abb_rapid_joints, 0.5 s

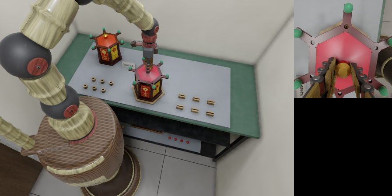R joints 51 -1 51 90 0 40 57, 339 -386 240, 0 0 -100, -95 31 0, 27. Torso joints 345. Base. Camera -357 -231 1039, 52 -11 -84, -19 -98 2
MoveAbsJ [51.4,-0.6,51.0,89.9,-0.3,39.5,56.7], vmax, fine, tool0;
g_MoveTo 27.4;
Set_torso [344.7];
Set_base [0.0,0.0,0.0];

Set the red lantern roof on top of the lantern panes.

MoveAbsJ [51.4,0.4,49.4,91.5,0.0,38.6,56.6], vmax, fine, tool0;
g_MoveTo 0.0;
Set_base [0.1,0.1,0.0];
